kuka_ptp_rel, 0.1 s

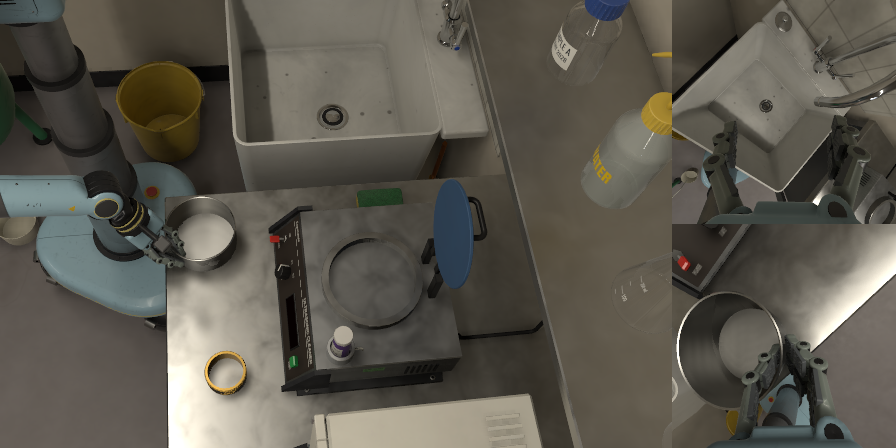R joints -41 30 109 6 -43 -113, 230 -408 39, 45 -14 -88, -66 -71 -22, 4. L joints 30 0 90 0 -95 -136, 601 241 276, 41 0 -91, 64 -71 29, 104. Torso joints 736. Camera 390 -1029 1378, 11 44 -89, 99 -11 6

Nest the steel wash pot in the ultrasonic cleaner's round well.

R: PTP_REL {A1 -0.54, A2 0.85, A3 1.19, A4 0.06, A5 -0.67, A6 0.90}
R: GRIP(0.0)
